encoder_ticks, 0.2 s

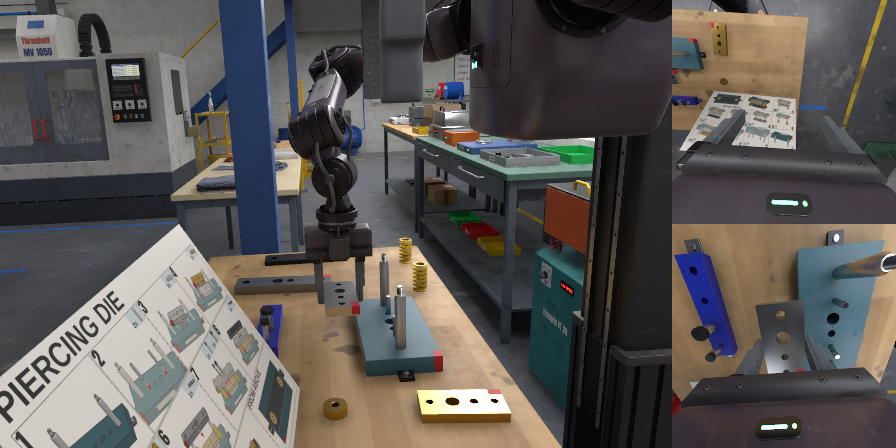R joints 74 32 -107 110 -70 -21 76, 350 -96 91, 0 0 -100, -100 0 0, 56. L joints 15 136 -7 122 -71 43 119, 338 408 437, 0 -1 -100, 3 100 -1, 110. Torso joints 922. Base. Camera 388 734 431, -4 -97 -25, -100 5 -4
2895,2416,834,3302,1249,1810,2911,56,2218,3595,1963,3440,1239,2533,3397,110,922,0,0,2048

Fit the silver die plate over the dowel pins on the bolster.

2897,2417,835,3306,1246,1811,2914,46,2219,3595,1962,3441,1239,2533,3397,110,922,0,0,2048
